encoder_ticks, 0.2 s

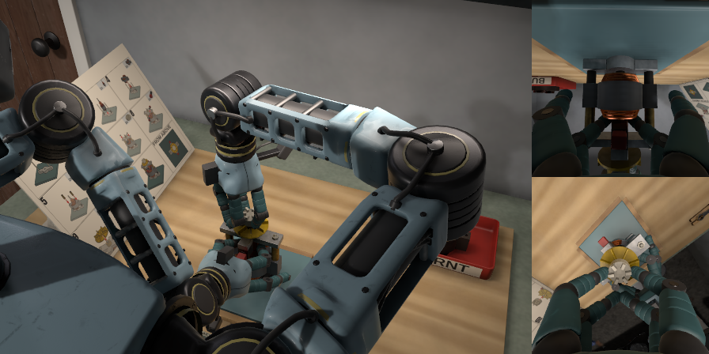R joints 104 29 -101 102 -79 84 26, 441 -68 190, -1 0 -100, -71 -71 1, 24, tips 18 -21 131, 19 19 131, -19 6 126, -19 -6 127. L joints 98 -15 -129 106 -147 90 -132, 441 -80 100, 89 -5 -45, 6 100 0, 112, tips 18 71 129, 19 -70 129, -19 -18 131, -19 16 131. Torso joints 754. Base. Camera -116 -324 780, 72 27 -64, 34 -94 -1
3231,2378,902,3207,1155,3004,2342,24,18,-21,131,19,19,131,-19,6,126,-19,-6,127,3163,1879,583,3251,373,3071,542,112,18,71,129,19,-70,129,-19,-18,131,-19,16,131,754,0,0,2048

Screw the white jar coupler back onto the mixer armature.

3242,2357,885,3172,1164,2989,2751,9,18,-8,127,19,-2,123,-19,0,123,-19,-1,124,3159,1880,581,3247,375,3063,540,112,18,71,129,19,-71,129,-19,0,125,-19,-1,124,753,0,0,2048
